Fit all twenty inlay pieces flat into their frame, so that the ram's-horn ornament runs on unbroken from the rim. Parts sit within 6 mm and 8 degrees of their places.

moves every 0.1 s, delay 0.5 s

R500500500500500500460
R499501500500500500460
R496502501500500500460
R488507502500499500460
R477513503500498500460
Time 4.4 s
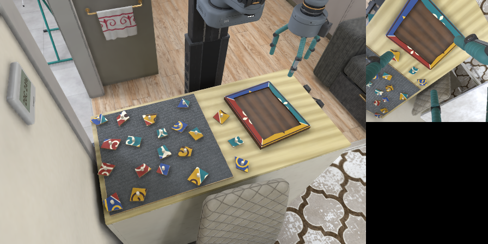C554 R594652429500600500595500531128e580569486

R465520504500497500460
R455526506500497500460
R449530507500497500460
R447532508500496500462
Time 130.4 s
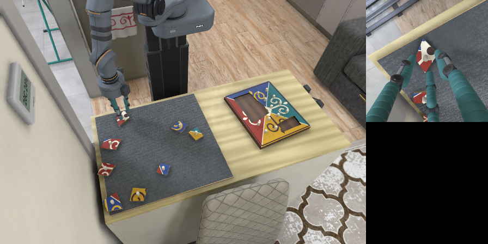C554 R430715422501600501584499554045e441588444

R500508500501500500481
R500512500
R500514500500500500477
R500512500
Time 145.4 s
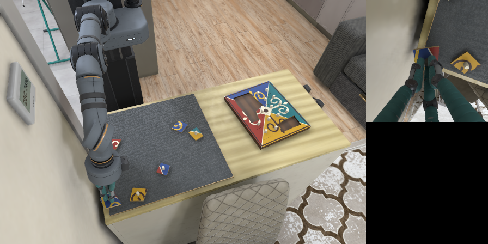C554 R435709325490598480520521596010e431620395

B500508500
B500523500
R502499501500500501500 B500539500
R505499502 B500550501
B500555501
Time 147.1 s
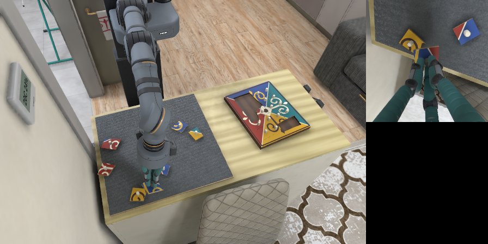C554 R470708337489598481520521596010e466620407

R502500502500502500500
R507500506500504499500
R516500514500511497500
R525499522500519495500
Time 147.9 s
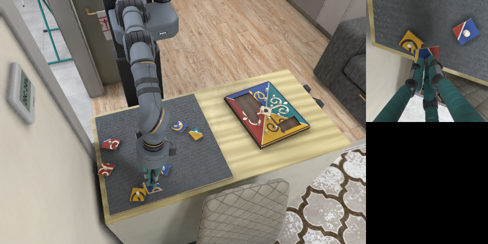C554 R472708339490598481524521595010e468617408

R549500546503539493500
R549500545503539493500
R550500546504540494500
R550500546504540495500
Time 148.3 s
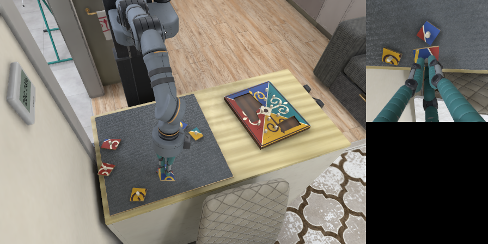C554 R488708353492599486563516576010e479607414

R549500545504539496500
R550500545504539496500
R549500545505539497500
R550500546505540498500
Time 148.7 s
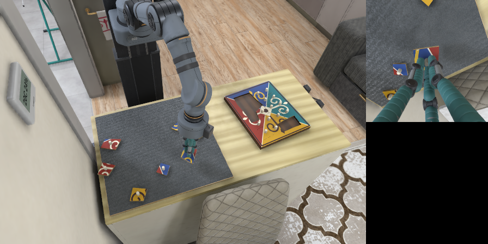C554 R510708373496600493596506529010e492601423

R549500545505539498500
R550500545505539499500
R549500544506539499500
R549500544506539500500
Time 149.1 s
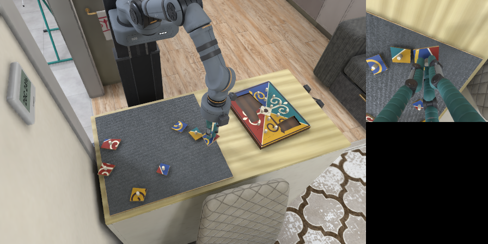C554 R531708392500600500596500472010e505599432

R550502545507539501500
R548506545507538501500
R543509539506534501500
R536511532505528501500
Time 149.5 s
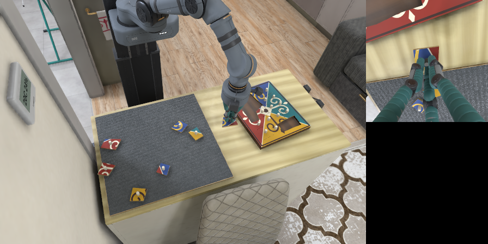C554 R552708412503600506565503424010e518600443

R524512521504519501500
R513511511502511500500
R505507504501505500500
R501503501
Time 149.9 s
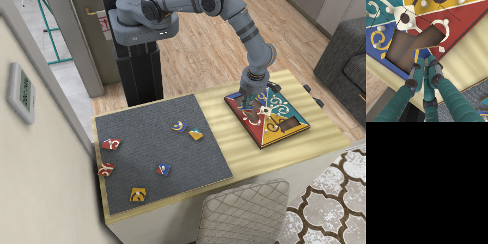C554 R573710431507599513513512402010e530606453

hold
hold
R500501500497502501500
R500501500491507504500
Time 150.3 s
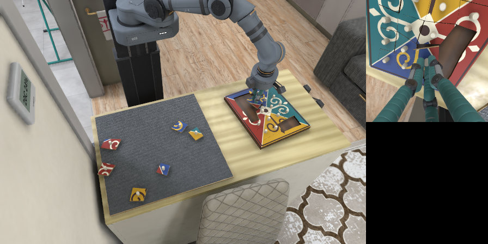C554 R582715439509598515489516402010e534611456

R500502501490508504500
R500503501493505503500
R500506500497503502500
R500506499
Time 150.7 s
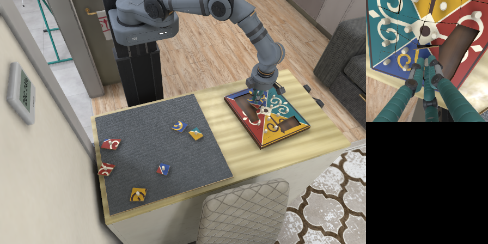C554 R582715439509598515488516402010e534611457

R500506499
R500505500
R501505500
R501505500
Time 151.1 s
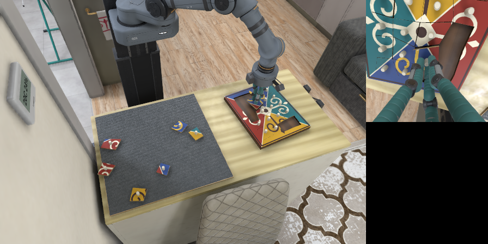C554 R582716440505600504479505402010e537610462

hold
hold
R500501500499500500510
R500501500499500500508
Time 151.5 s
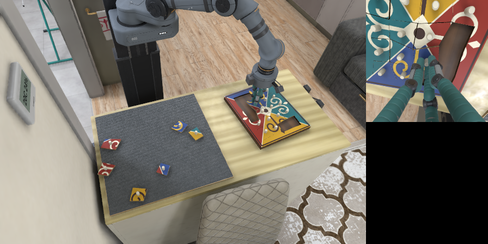C554 R582719440505600503478504403010e538612462

hold
hold
R500500500500500500506
R500498500
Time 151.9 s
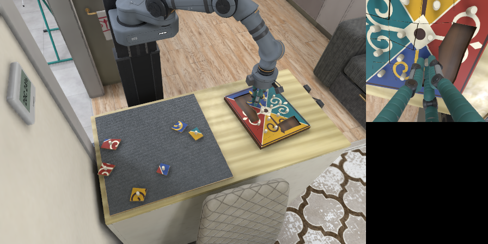C554 R583720440505600503477504403010e538612462

R500496500500500500510
R499491500
R496487499500499500516
R487483495
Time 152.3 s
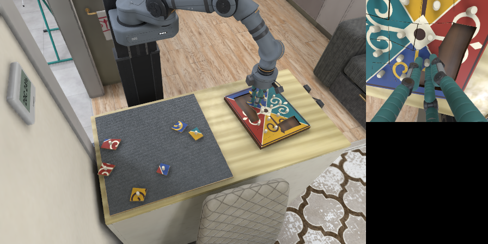C554 R583720440505600502478503403019e538612462

R475483491500498500500
R459486485500496501500
R445490481500495501500
R436495478500494501500
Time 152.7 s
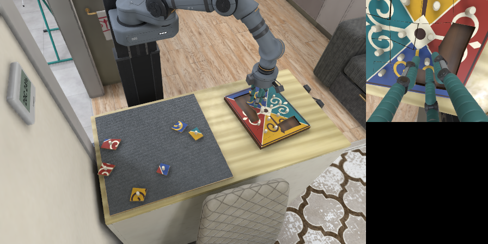C554 R582717440505600502478503403031e537609463

R433498478499494502500
R432500477499494502500
R433501478500494502500
R431502477500494502500
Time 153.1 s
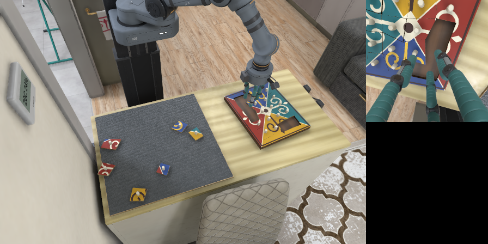C554 R566711434504600502483503401044e528597458

R432504477499494502500
R433506477499494502500
R435508478499494502500
R445508482500495502500
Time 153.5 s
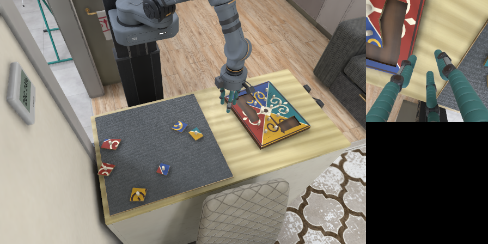C554 R541710425504600501491501400044e512588449

R457507486500496501500
R473505491
R487502496500499501500
R496501499
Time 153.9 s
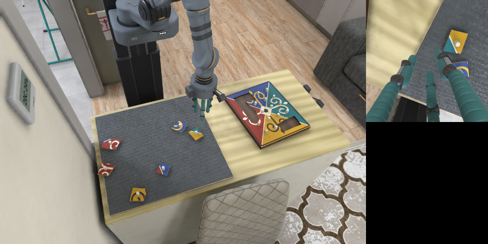C554 R512712415502600500500500400044e495586438

hold
hold
hold
R500504500500500500492
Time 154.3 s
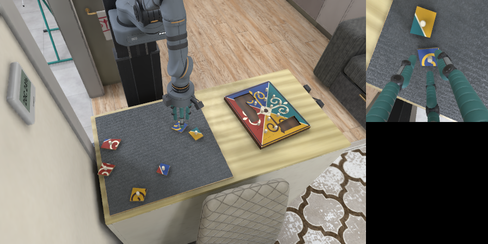C554 R495715410501600500505500400044e487587432

R500508500500500500482
R500512499
R500514500500500501481
R500512500
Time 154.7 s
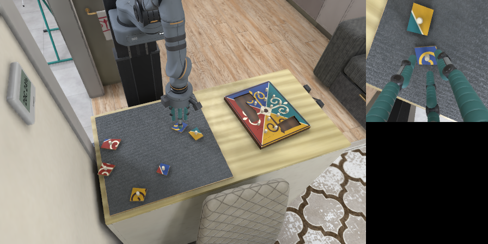C554 R495715410500600500505500400044e487587432

R501508500
hold
hold
hold
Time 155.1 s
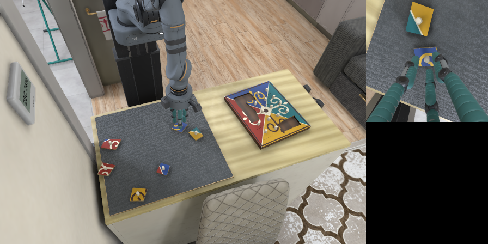C554 R495719409500600500505500400024e488590429

R499500500499500500483
hold
hold
hold
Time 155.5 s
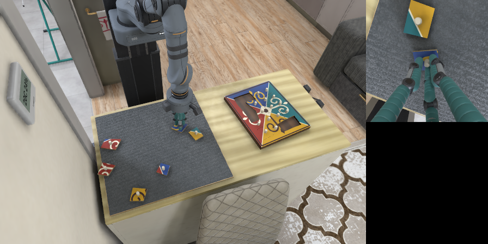C554 R495722409500600500506500400017e489592428

hold
hold
hold
hold
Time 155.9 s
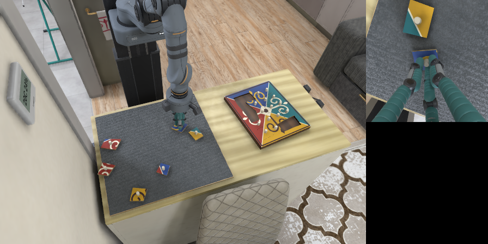C554 R495722409500600499506499400011e489592428

R500497500
R501494500
R501487501
R502481502501498500500
R508478505501492500500
R516478508500485500500
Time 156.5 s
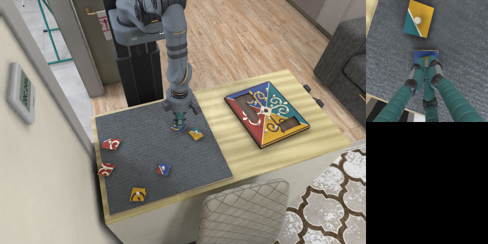C554 R495721409500600499506499400010e489592429

R526483513500476500500
R534488517501469500500
R539494519501464500500
R540498520500462500500
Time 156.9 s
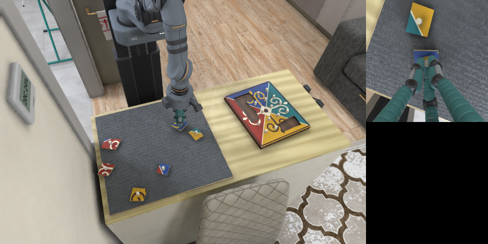C554 R496715410500600499508499400010e488586433

R540500521500461500500
R541500521500462499500
R541500521501462499500
R541500521501462500500
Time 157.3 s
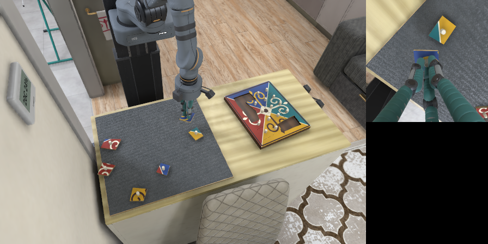C554 R508708416500600500545500411010e496582441

R541500520500461500500
R541500520500461499500
R541500521500462499500
R540500521500462499500
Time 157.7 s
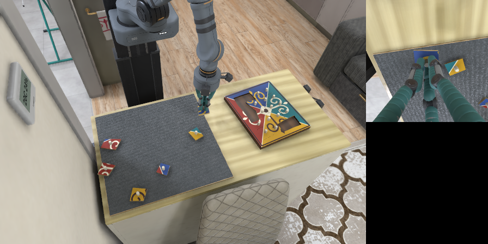C554 R525708425500600499586500450010e507584448

R540501521500461500500
R541501520501461500500
R541504520501462499500
R540507520500463499500
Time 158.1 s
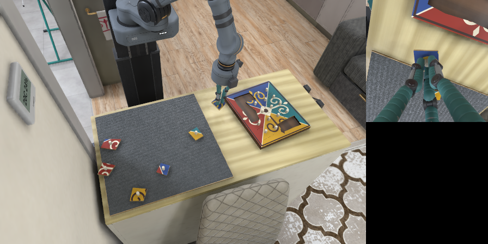C554 R543708434499600500600501505010e517587456

R535512518500466499500
R529515515500472499500
R520516510500481499500
R511513505500489499500
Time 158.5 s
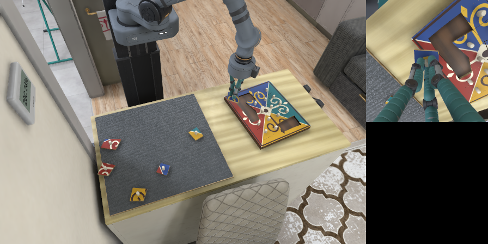C554 R560708443499600500581501559010e526593462

R505509501500495499500
R501504500
R500502500
hold
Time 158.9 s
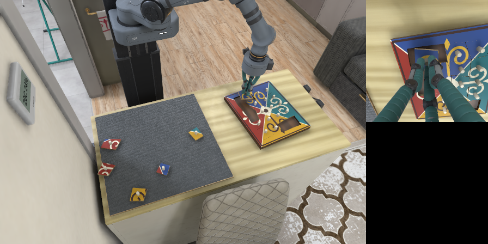C554 R574714450499600500546500589010e534602467

hold
hold
R500499500500499500500
R500498500500497500500
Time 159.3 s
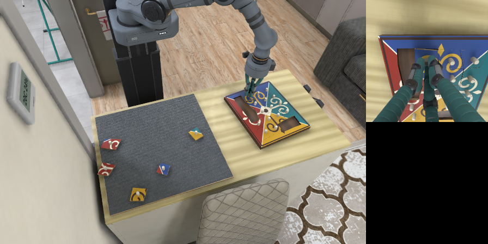C554 R576717451500600500540500592010e535604467

R500498500500496500500
hold
R500501500
R500504500
R500505500
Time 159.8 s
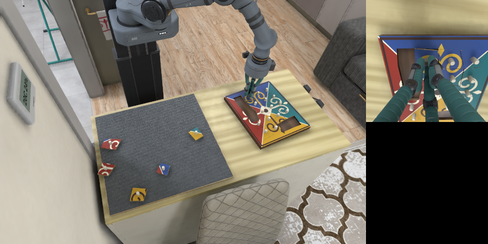C554 R576717451500600500539500592010e535604467

R501506500
R501505500
R500503500
hold
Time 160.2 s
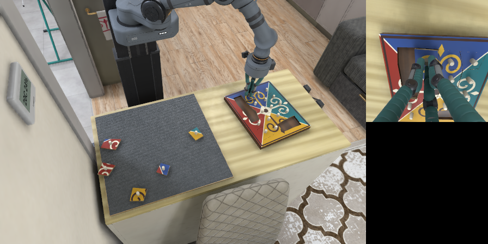C554 R576717451500600500536500593010e536604467

hold
R500502500500500500510
R500502500500500500508
hold
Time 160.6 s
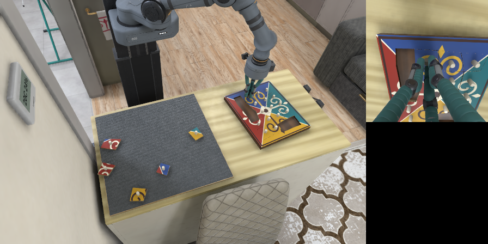C554 R576719451500600500536500593010e536605467

hold
R499499500500500500506
R499497500
R500495500500500500511
R499491499
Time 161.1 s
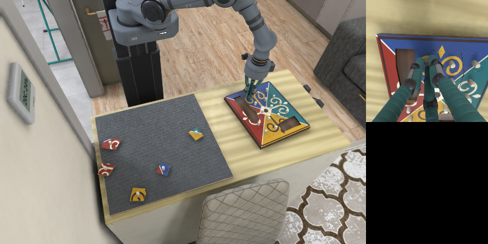C554 R576720451500600500536500593018e536606467

R496487497500500500516
R489484489500501500500
R479484480500502500500
R467487468500504500500
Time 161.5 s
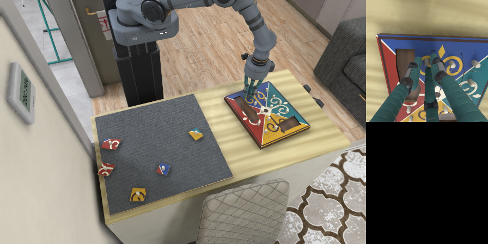C554 R576719451500600500536500593026e536605467

R458492460500505500500
R453496455500505500500
R450499453500505501500
R450500453501505501500
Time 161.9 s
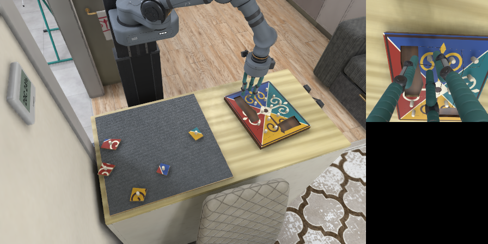C554 R573713448500600499537500593044e531599464

R450500453500505501500
R450500452500506500500
R449500452500506500500
R449500451500506500500
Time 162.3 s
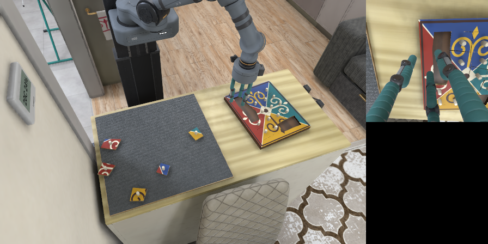C554 R555710430501600499543500590045e518593451

R450500452500505501500
R450500452500505501500
R450501453499506500500
R450502452499506500500
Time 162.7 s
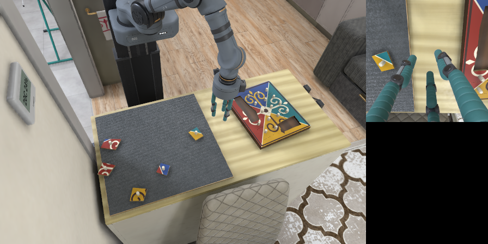C554 R533710410500600500550500586045e503593437

R450504453500505500500
R451506453500505501500
R454508456499505500500
R462508463499504500500
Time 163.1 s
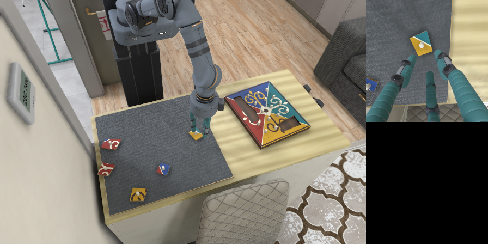C554 R512710389500600500557500582045e488596424

R470507472499504500500
R483505483
R492502491
hold
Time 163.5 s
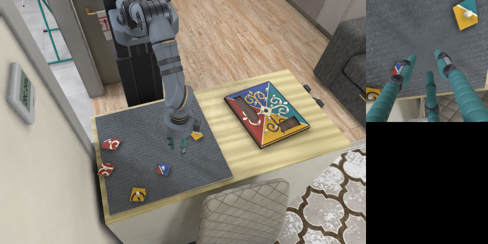C554 R490712369500600501563499577045e474606413

R500500499
hold
hold
R501504500500500500491
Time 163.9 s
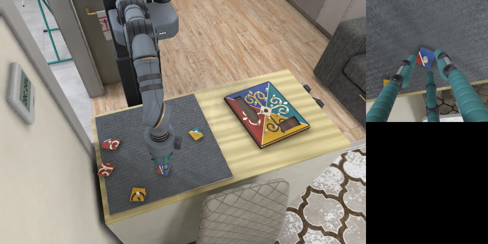C554 R479715359500600501567499574045e468613409

R501508500500500500481
R500512500
R500514500500500500476
R500512500
R500508500
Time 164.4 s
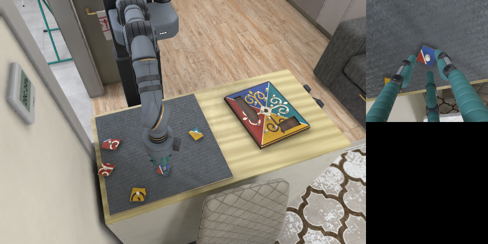C554 R479715358500600500567500574045e468613409

R500504500
hold
hold
R500500500499500500483
